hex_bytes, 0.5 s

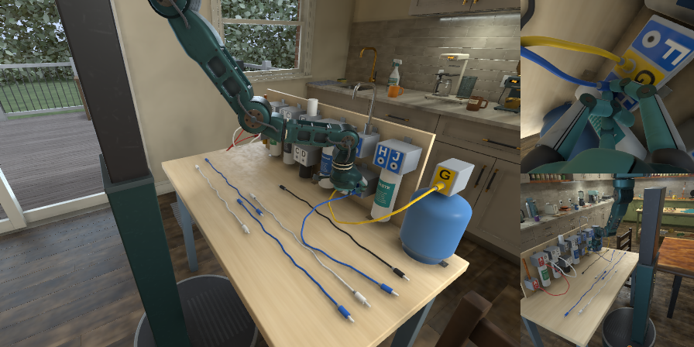R 328 465 760, 54 73 42, 57 -68 45, 18, tips 0 29 107, 11 7 151, -8 5 150. Base. Camera 579, 0 46 89, 100 0 0

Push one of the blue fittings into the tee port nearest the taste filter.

806803801800800800C248008008008C187084470688E8627FD8007FC
